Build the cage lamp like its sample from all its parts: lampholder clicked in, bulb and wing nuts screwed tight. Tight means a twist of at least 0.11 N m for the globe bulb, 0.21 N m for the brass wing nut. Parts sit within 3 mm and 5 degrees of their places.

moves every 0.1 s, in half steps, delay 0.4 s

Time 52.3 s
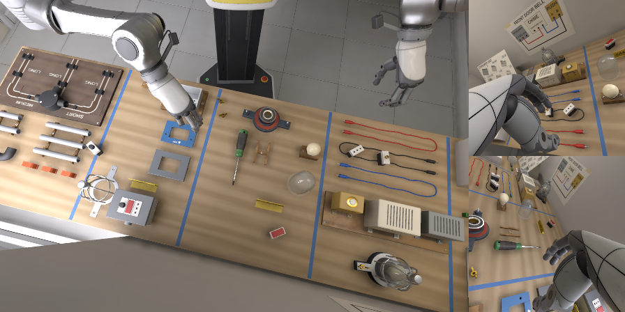C574 R465657327501600500564500423068t512509634i526592635m507593636r489544571e370613395 L609647340500600499472501596048t513482634i525417635m506417636r489457571e659582430

R429480523500494500500
R452486516501496502500
R477492507
hold
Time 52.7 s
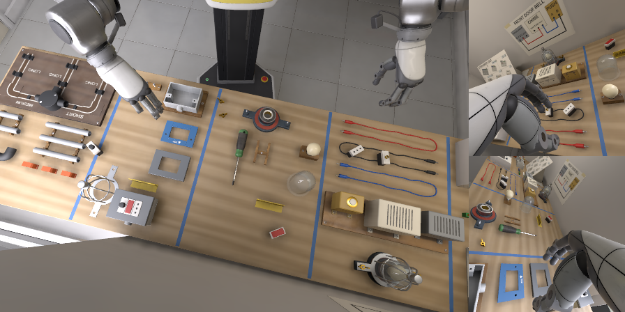C574 R439649333500600500571499429068t512509634i526592635m507593636r489544571e362599419 L609647340500600499472501596048t513482634i525417635m506417636r489457571e659582430

hold
hold
hold
hold
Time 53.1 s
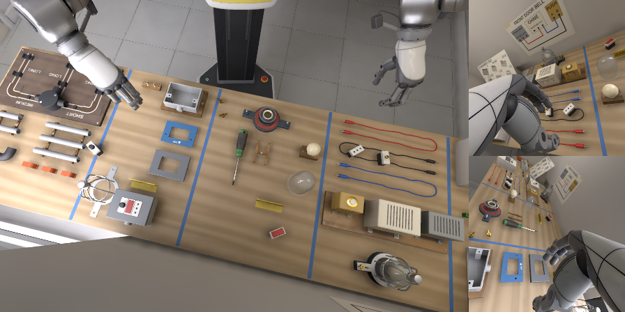C574 R431647336500600499572499431068t512509634i526592635m507593636r489544571e362595425 L609647340500600499472501596048t513482634i525417635m506417636r489457571e659582430

hold
R502500504
hold
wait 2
R499494503 L499496503
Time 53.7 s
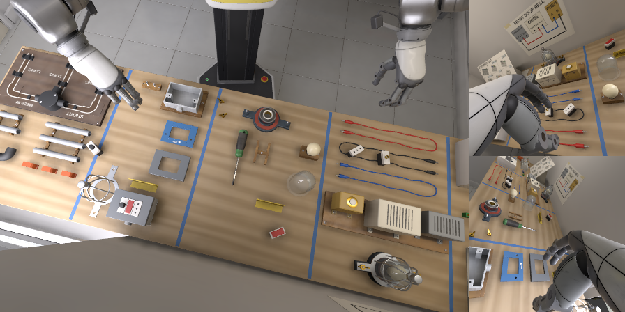C574 R431647336500600500572500431068t512509634i526592635m507593636r489544571e362595425 L609647340500600499472501596048t513482634i525417635m506417636r489457571e659582430

R499486503e500490496 L501486502e498486496
R501474502e502476495 L501474502e498472496
R501462502e501466493 L500462504e498464496
R499452503e500462496 L500452504e500460496
R499446503e500458496 L501444502e498454496
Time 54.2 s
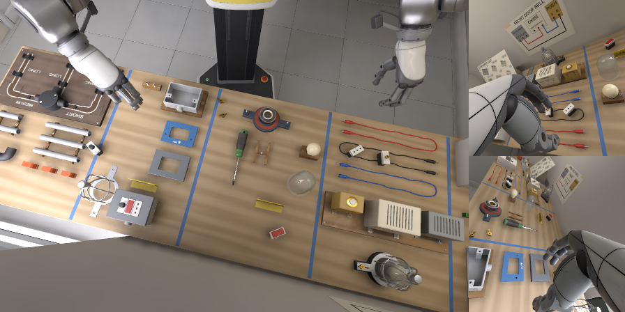C574 R431646336500600500572500431068t512509634i526592635m507593636r489544571e362594425 L609646340500600499472501596048t513482634i525417635m506417636r489457571e659581430

R499450503e500458496 L501450502e497454495
R499454503e500460496 L499454503e497456495
R501456502e500462496 L499458503e497458495
R501460502e500464496 L501460502e499460494
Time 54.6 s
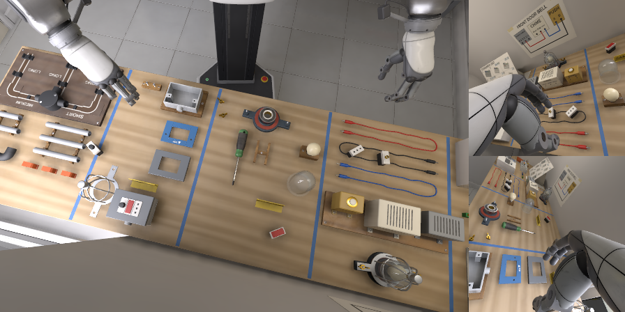C574 R431637336500600500572500431068t512509634i526592635m507593636r489544571e362585425 L609637340500600499472501596048t513482634i525417635m506417636r489457571e659573430

R499458503e500462496 L501458502e500458496
R500458504e500460496 L499456503e498456496
R502458504e500462496 L499458503e498458496
R501460502e499464494 L500462504e499460494
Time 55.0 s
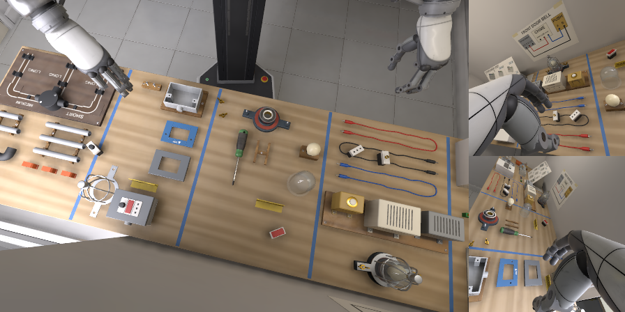C574 R431627336500600500572500431068t512509634i526592635m507593636r489544571e362576425 L609627340500600499472501596048t513482634i525417635m506417636r489457571e659563430

R499458503e499462494 L501458502e500458496
R499456503e500458496 L501456502e497454495
R499458503e500458496 L499456503e497456495
R499464503e500462496 L499464503e499458494
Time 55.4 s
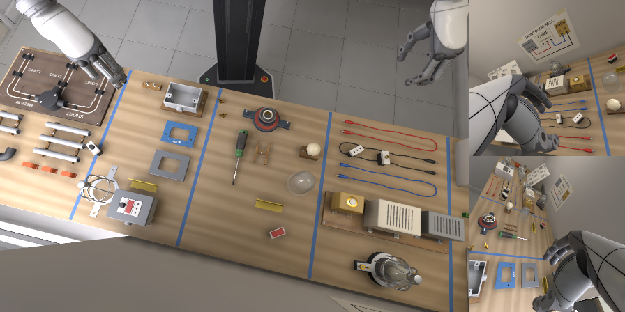C574 R431618336500600500572500431068t512509634i526592635m507593636r489544571e362567425 L609618340500600499472501596048t513482634i525417635m506417636r489457571e659554430

R501476502e499472494 L502476504e499466494
R501488502
hold
hold
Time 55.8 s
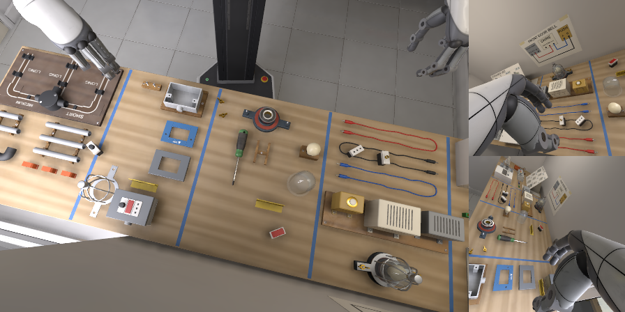C574 R431609336500600500572500431068t512509634i526592635m507593636r489544571e362558425 L609609340500600499472501596048t513482634i525417635m506417636r489457571e659545430

hold
L499496503
Lt500501500i500498500m500499500
L496490500t499504500i500495500m500496500
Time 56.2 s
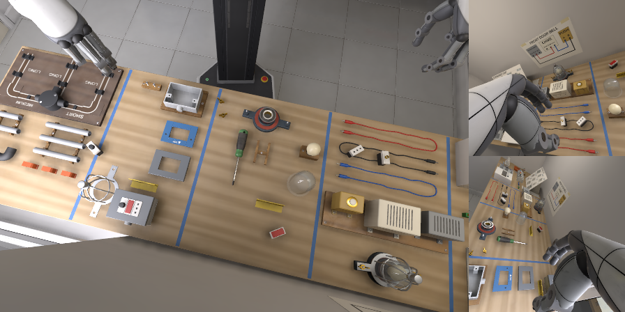C574 R431608336500600500572500431068t512509634i526592635m507593636r489544571e362556425 L609608340500600499472501596048t513482634i525417635m506417636r489457571e659543430

L492488497
L482518486500498500500
L467558473
L457586465502498499500
L450600460500496500500e463502389
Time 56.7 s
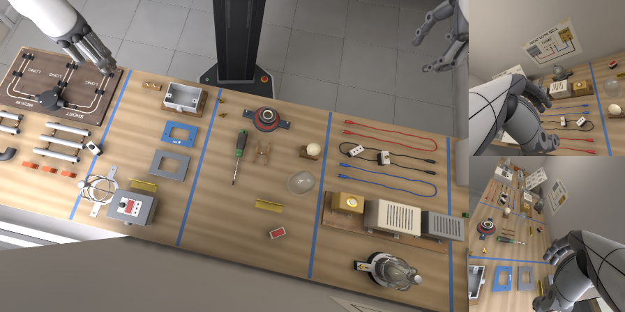C574 R431607336500600500572500431068t512509634i526592635m507593636r489544571e362556425 L608606339500600499472501596053t513484634i525414636m506414636r489457571e659542429

L448606461
L448606461500498500500
L449604462500496500500
L449604462498496501500
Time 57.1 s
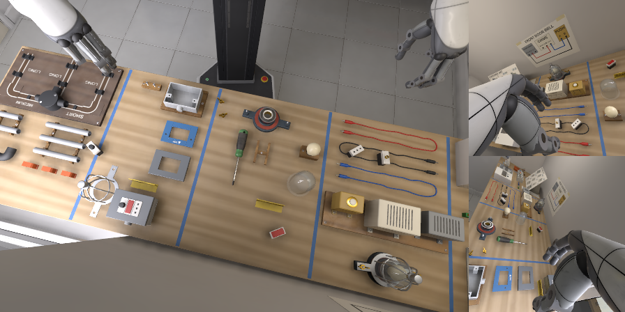C574 R431607336500600500572500431068t512509634i526592635m507593636r489544571e362556425 L601620333500600501470500595057t513486634i525412635m506413636r489457571e654542411

L448606461e441558400
L448604461498496501500
L454594464
L460582468
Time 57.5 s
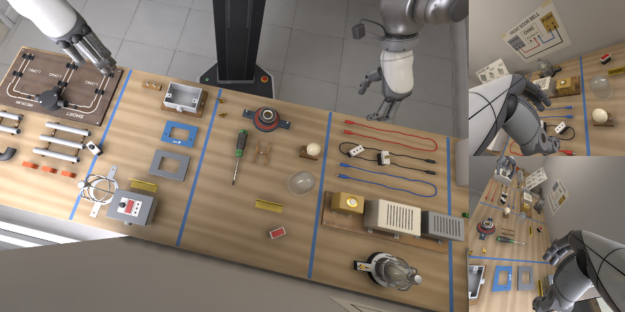C574 R431607336500600500572500431068t512509634i526592635m507593636r489544571e362556425 L590644324500600501468499595057t513486634i525412635m506413636r489457571e643551387

L469560477497498499500
L481540487
L491520495
hold
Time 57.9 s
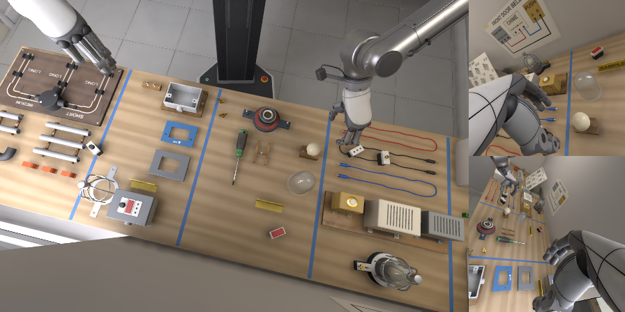C574 R431608336500600500572500431068t512509634i526592635m507593636r489544571e362556425 L579666315500600501466499594057t513486634i525412635m506413636r489457571e631564371

L503498501
hold
hold
hold
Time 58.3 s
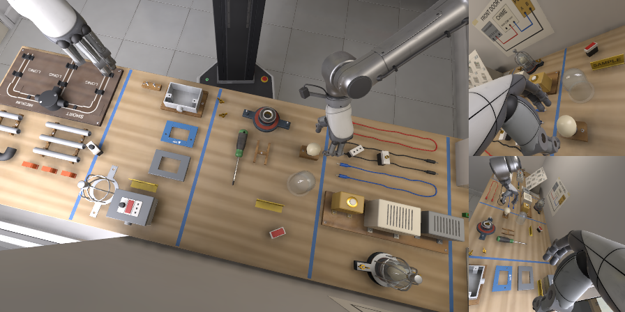C574 R431607336500600500572500431068t512509634i526592635m507593636r489544571e362555425 L575674312500600501465500594057t513486634i525412635m506413636r489457571e627569367

L504500503
L505500502
hold
hold
hold
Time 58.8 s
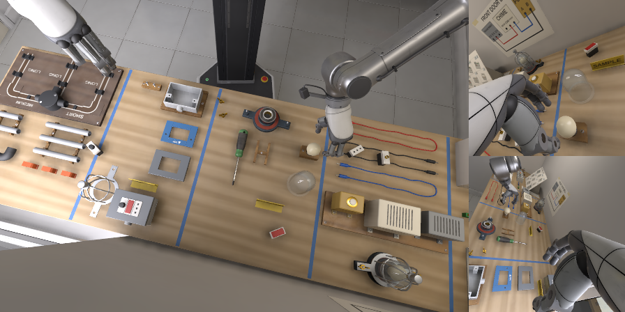C574 R431607336500600500572500431068t512509634i526592635m507593636r489544571e362555425 L575674312500600500465500594057t513486634i525412635m506413636r489457571e627569367

R502498504 L497512499
L494528496
L494542496
L494548496499500503500
L496548500
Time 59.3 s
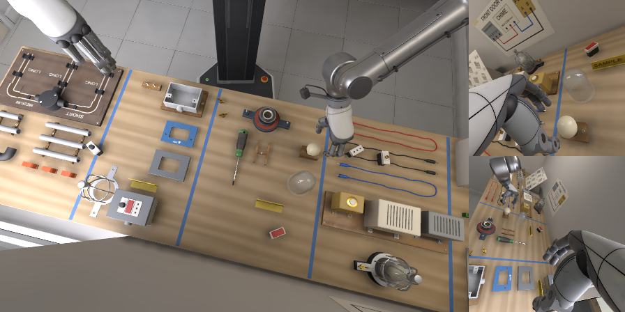C574 R431607336500600500572500431068t512509634i526592635m507593636r489544571e362555425 L575674312500600500465500594057t513486634i525412635m506413636r489457571e627570367

L499540503
L502526504
L501514502
L501506502
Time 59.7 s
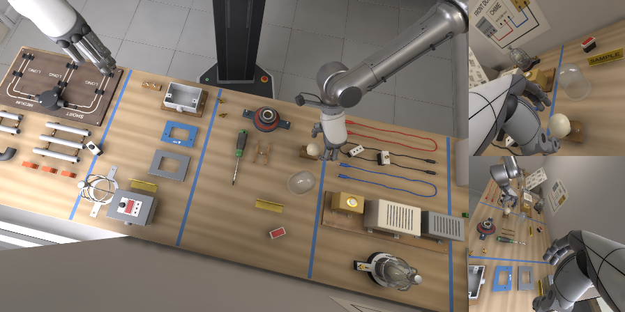C574 R431608336500600500572500431068t512509634i526592635m507593636r489544571e362555425 L574684311499600500465499594057t513486634i525412635m506413636r489457571e624577364

hold
hold
hold
Lt500497500i500502500m500502500
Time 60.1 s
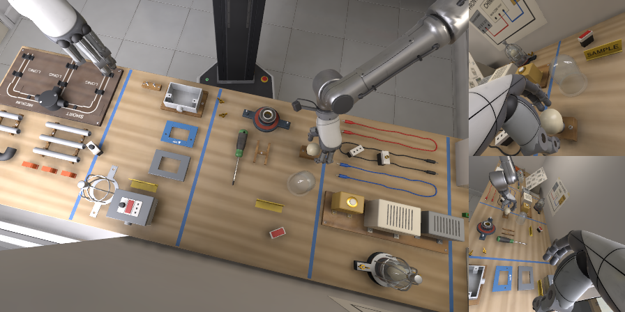C574 R431607336500600500572500431068t512509634i526592635m507593636r489544571e362555425 L573690311499600500465499594057t513486634i525412635m506413636r489457571e623581364

Lt501494501i500505500m500505500
hold
Lt501496500i500505500m500505500
Lt501496500i500505500m500505500
Lt501496500i500505500m500505500
Lt501496500i500505500m500505500
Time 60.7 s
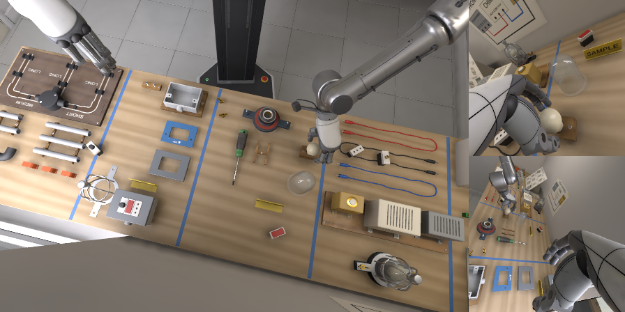C574 R431607336500600500572500431068t512509634i526592635m507593636r489544571e362555425 L573690311499600500465500594050t513482634i525415636m506416636r489457571e623581364

Lt500501500i500505500m500502500
Lt500496499i500501499m500502499r500500499
Lr500500498
Lt501494499i500500499r500500497
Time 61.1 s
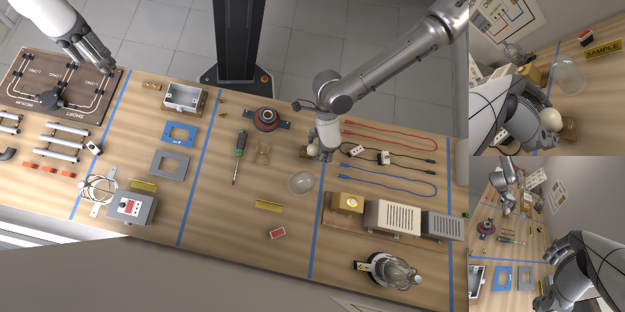C574 R431607336500600500572500431068t512509634i526592635m507593636r489544571e362555425 L573690311499600500465500594041t514478634i525421636m506421636r489457571e623581364

Li500502500
hold
Lr500499499
hold
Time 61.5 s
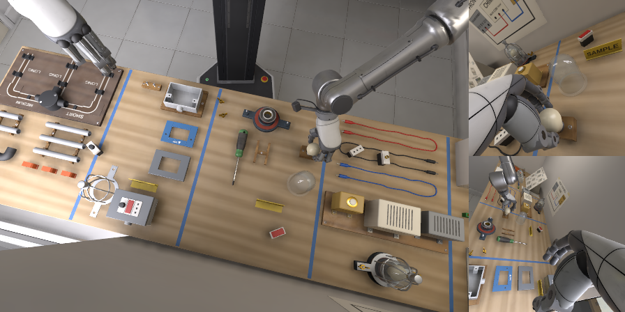C574 R431607336500600500572500431068t512509634i526592635m507593636r489544571e362555425 L574690311499600500465500594040t514478634i526421635m506422635r489457570e623581364

L502496504
L502482504
L500462504e499470498
L486444513502500499500e497458499
L470430525503500501500e495456498
L452424543505500502500e489456496
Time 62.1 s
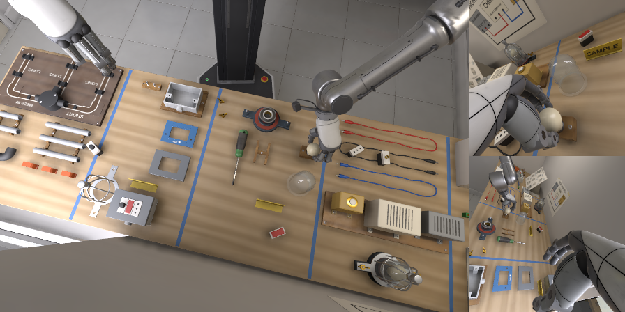C574 R431607336500600500572500431068t512509634i526592635m507593636r489544571e362555425 L574689311499600500465500594040t514478634i526422635m506422635r489456568e624580364

L438428556508500503500
L427446566510500502500
L418464570510500502500
L413486573511500504500
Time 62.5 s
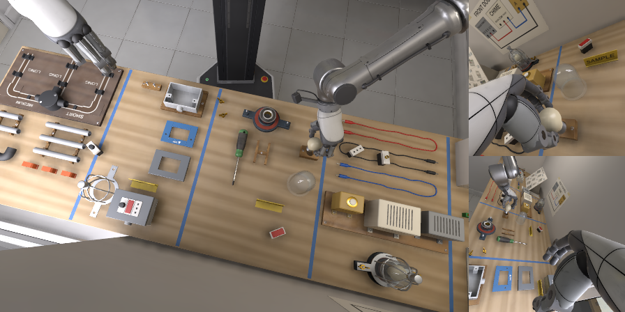C574 R431607336500600500572500431068t512509634i526592635m507593636r489544571e362555425 L569676314499600501465499594040t514478634i526422635m506422635r489456568e623570364

L414506575511500504500
L427526566510500502500
L445542551508500503500
L468544531
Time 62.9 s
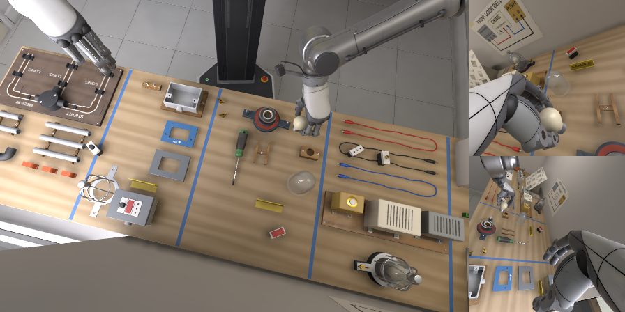C574 R431607336500600500572500431068t512509634i526592635m507593636r489544571e362556425 L552666329497600507465492593040t514478634i526422635m506422635r489456568e615566360

L491538513
L502522504
hold
hold
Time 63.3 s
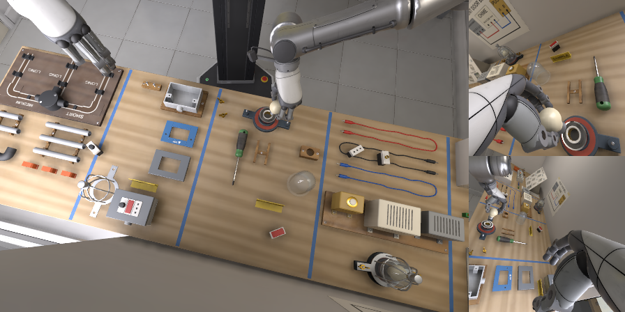C574 R430608336500600500572500431068t512509634i526592635m507593636r489544571e362556425 L538673341495599513465486593040t514478634i526422635m506422635r489456568e605575354

hold
L500502504
L500506504
L503508505499500503500
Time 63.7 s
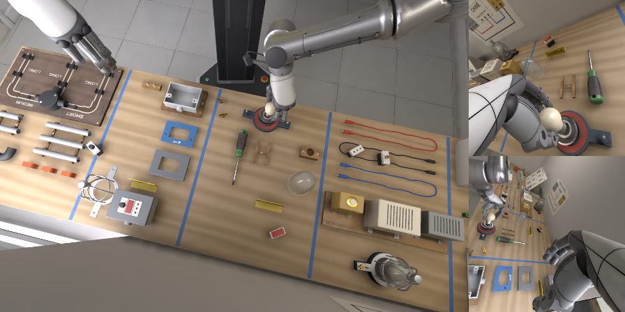C574 R431607336500600500572500431068t512509634i526592635m507593636r489544571e362556425 L537677342495599513465486593040t514478634i526422635m506422635r489456568e604577354

L502508504
L501506502498500501500
L503504501497500499500
L502502504495500498500
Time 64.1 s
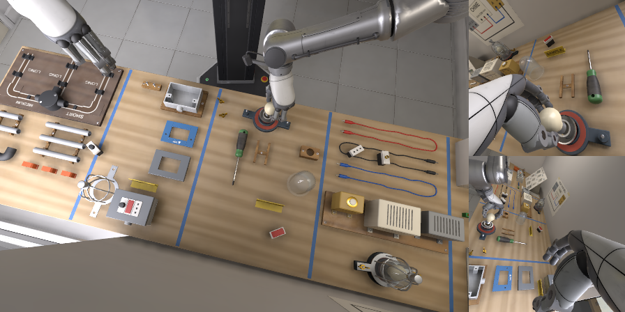C574 R431607336500600500572500431068t512509634i526592635m507593636r489544571e362556425 L537678342495599513465486593040t514478634i526422635m506422635r489456568e604578354

L499502507492500497500
L498502510488500494500
L499502512486500493500
L499504512487500495500
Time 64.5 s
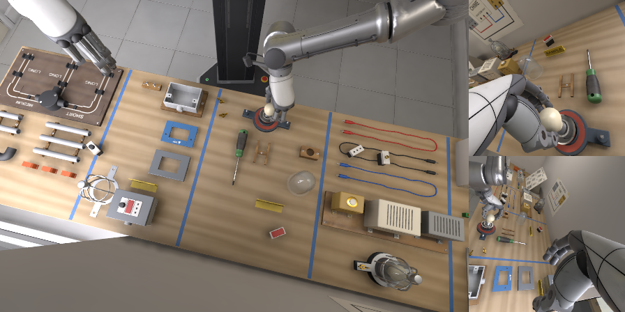C574 R431607336500600500572500431068t512509634i526592635m507593636r489544571e362556425 L537679342494599512465487593040t514478634i526422635m506422635r489456568e603579354

L498508510490500498500
L499508507
L502506504
L503504501
